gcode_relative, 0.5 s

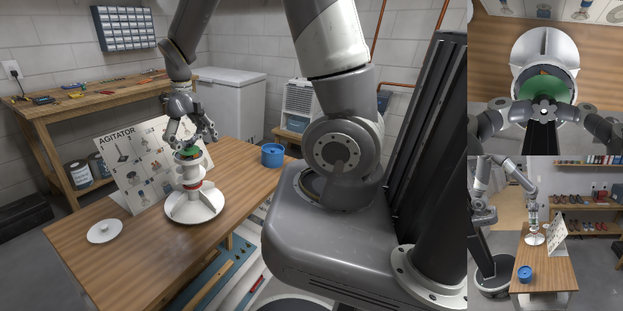R 485 -168 259, 0 0 -100, -29 -96 0, 23, tips 0 -25 157, 30 108 170, 0 21 159, -30 94 176. Base. Camera 104 422 605, 31 -81 -49, -94 -35 -1

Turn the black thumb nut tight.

G91 G1 X-0.7 Y0.3 Z0.2 A0.0 B-0.1 C-55.5 S8.3
